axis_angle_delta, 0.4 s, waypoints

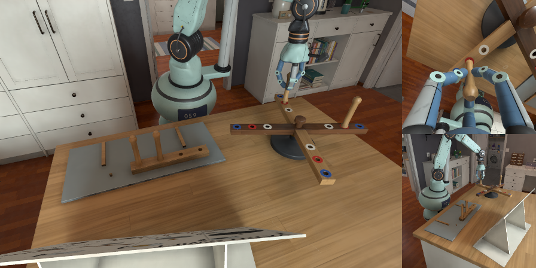R 306 284 152, 6 1 -100, 2 -100 -1, 9, tips 0 -11 145, 12 7 145, -11 6 145. Base. Camera 896 -249 515, -74 25 -63, 32 95 0

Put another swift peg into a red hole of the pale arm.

position: 0.3 0.1 -1.0; rotation: -0.43 0.90 0.00 2.5; gripper: 0.2; thumb: 0.0 -0.1 0.0; index: 0.1 0.0 0.0; middle: -0.1 0.0 0.0
base: 0.0 0.0 0.0
